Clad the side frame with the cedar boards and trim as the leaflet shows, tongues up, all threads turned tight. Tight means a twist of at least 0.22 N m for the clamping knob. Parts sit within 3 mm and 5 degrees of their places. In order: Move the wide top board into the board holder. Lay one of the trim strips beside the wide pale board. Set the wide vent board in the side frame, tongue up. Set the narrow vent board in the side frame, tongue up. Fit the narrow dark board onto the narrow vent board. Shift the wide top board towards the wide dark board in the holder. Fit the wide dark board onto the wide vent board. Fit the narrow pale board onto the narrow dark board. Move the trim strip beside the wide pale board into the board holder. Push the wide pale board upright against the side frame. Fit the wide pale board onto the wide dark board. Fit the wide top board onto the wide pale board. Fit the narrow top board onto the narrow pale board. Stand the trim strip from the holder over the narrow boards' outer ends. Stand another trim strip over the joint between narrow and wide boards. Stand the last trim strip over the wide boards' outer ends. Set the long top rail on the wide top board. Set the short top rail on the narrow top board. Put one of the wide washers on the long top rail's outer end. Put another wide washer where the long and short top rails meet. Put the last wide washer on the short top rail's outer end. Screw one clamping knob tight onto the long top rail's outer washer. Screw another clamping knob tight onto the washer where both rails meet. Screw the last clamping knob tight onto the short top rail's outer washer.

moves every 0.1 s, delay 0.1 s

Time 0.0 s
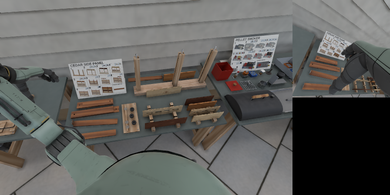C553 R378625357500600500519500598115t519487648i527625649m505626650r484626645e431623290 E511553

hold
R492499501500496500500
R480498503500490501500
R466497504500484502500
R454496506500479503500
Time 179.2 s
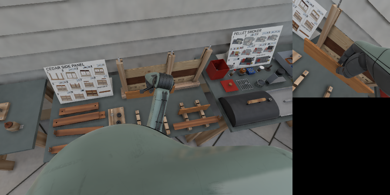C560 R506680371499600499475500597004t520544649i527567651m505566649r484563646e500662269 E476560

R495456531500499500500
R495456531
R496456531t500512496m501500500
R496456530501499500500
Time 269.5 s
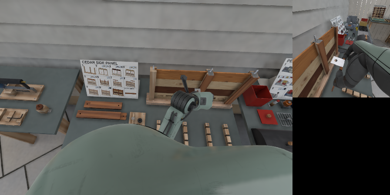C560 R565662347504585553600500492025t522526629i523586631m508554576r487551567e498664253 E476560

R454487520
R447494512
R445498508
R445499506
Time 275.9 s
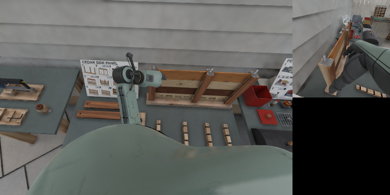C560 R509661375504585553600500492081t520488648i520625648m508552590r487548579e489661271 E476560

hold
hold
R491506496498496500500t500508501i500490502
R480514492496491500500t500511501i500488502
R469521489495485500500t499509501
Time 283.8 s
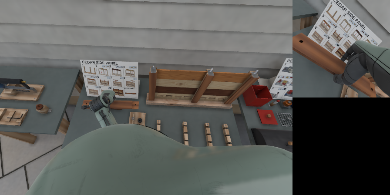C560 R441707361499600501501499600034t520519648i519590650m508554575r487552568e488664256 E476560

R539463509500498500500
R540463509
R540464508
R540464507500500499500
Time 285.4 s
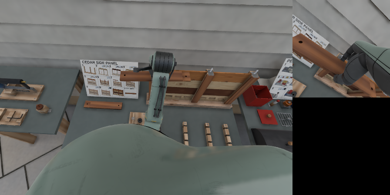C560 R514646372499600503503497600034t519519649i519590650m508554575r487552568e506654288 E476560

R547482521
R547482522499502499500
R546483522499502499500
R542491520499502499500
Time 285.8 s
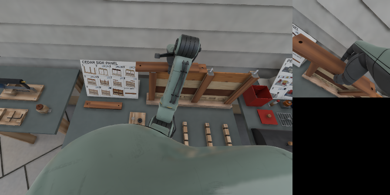C560 R533639380499600501505499600034t519519649i519590650m508554575r487552568e516647297 E476560

R536503517
R522515510500501499500
R508520504
R500515501
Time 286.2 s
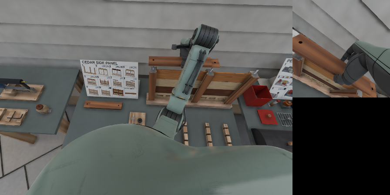C560 R548640387499600499506501600034t518519649i519590650m508554575r487552568e523642302 E476560

R498505500
hold
hold
R500503500500501501500
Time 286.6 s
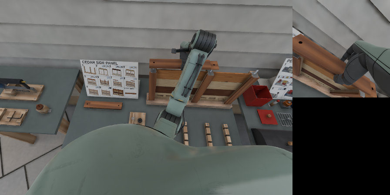C560 R549644388500600500507500600034t518519649i519590650m508554575r487552568e522643300 E476560

R500505500501502502500
R500506499501501502500
R500506499
R500506500
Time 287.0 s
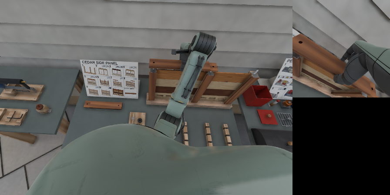C560 R549646387498600500508500600034t518519649i519590650m508554575r487552568e522645298 E476560

R500506500
hold
hold
hold
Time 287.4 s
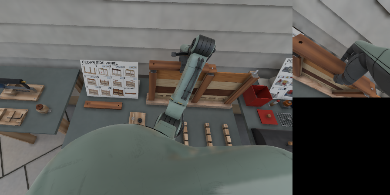C560 R548648387498600500508500600034t518519649i519590650m508554575r487552568e522645297 E476560

R500508500
R499516500500500499500
R499515500
R500509500
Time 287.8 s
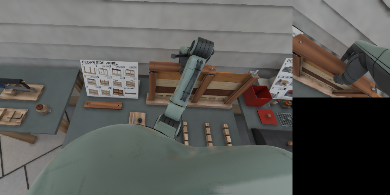C560 R548653387498600500508500600034t518519649i519590650m508554575r487552568e520647295 E476560

hold
hold
R500500500
hold
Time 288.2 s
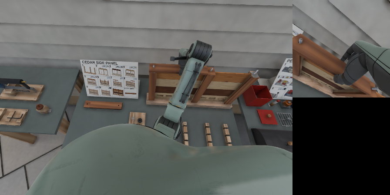C560 R549654388499600500508500600034t518519649i519590650m508554575r487552568e520647295 E476560

Rt501514498i502487498
Rt501505500i501495500
Rt500499500i500501500
R500499500
Rt500499500
R500499500i500501500
Rt500497500i500503500
Rt500494500i500508500m500499504r500498503
Rt501495500m500498508r500497507
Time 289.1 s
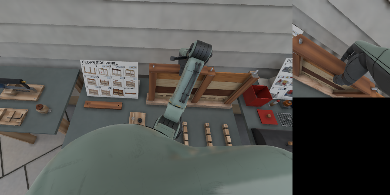C560 R549654388499600500508500600039t519516649i519593650m508554575r487552568e520647295 E476560

Rt501498500i500504500m500498509r500497508
R499498500m500499508r500499507
R499487500t500501500m500500506r500500505
R498476500r500500503
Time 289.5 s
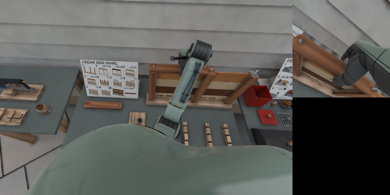C560 R548654388499600500508500600045t519512649i519599650m508552585r487549576e520647295 E476560

R489470499m500501502
R477471498r500500501
R462482498500499500500m500500501
R451494497501499500500
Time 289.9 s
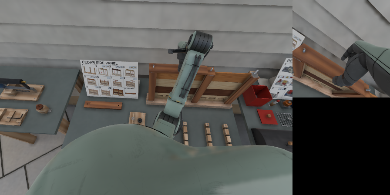C560 R543642387499600501508499600045t519512649i519599650m508553589r487549579e520644300 E476560

R447502496501499500500
R447505497501499500500
R448506497
R448508496501499501500
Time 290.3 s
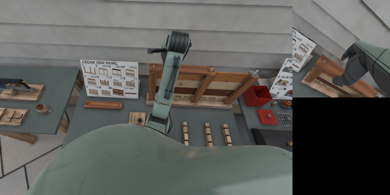C560 R521641386499600503507497600044t519512649i519599650m508552590r487549579e509648298 E476560

R449514496
R451519496
R454525496500499500500
R457531496
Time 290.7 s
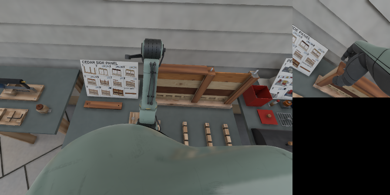C560 R499647385499600504506497600044t519512649i519599650m508552590r487549579e498653293 E476560

R460535497
R462536497
R463537496500500500500
R463537496
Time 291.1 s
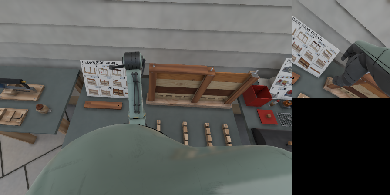C560 R479664383499600503505497600044t519512649i519599650m508552590r487549579e489658280 E476560

R463537496499500500500
R463537496
R462537496
R462537496
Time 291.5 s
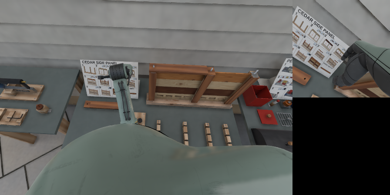C560 R464678382500600502506498600044t519512649i519599650m508552590r487549579e486660275 E476560

R463537496
R463538496500500501500
R463538497
R464537497500500500500
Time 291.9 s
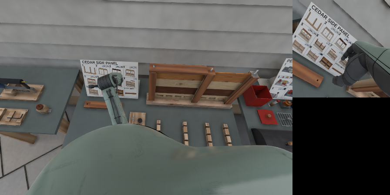C560 R446697380500600501506499600044t519512649i519599650m508552590r487549579e481660272 E476560

R463537497
R463537496
R463537496499501501500
R465538497
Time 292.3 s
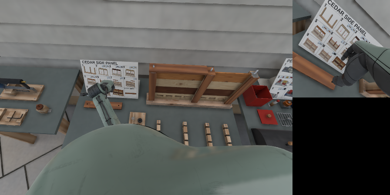C560 R429714378500600501506499600044t519512649i519599650m508552590r487549579e475659274 E476560

R470541498500500500500
R476543498
R486536499
R495526499
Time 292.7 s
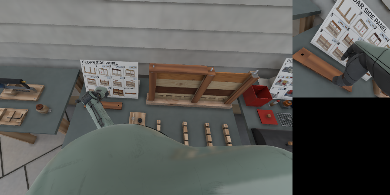C560 R418730377501600500506500600044t519512649i519599650m508552590r487549579e470656278 E476560

R500513500
hold
R501500501
hold
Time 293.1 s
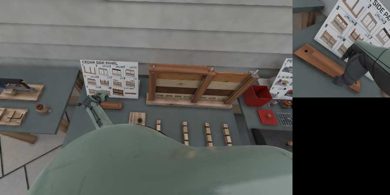C560 R416737377500600500506500600044t519512649i519599650m508552590r487549579e468655280 E476560

R500502500
R502510500
R503520501
R502523501
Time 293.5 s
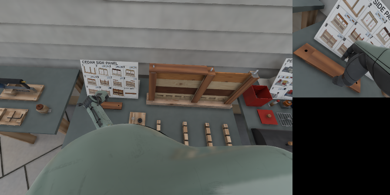C560 R417741377500600500506500600044t519512649i519599650m508552590r487549579e467654282 E476560

R500521500
R500513499
hold
hold
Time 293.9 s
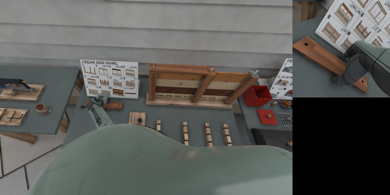C560 R417748377500600500506500600044t519512649i519599650m508552590r487549579e465652284 E476560

R501500500500500501500t500501500i500498500
Rt500505500i500495500
Ri500495500
Rt500504500i500495500
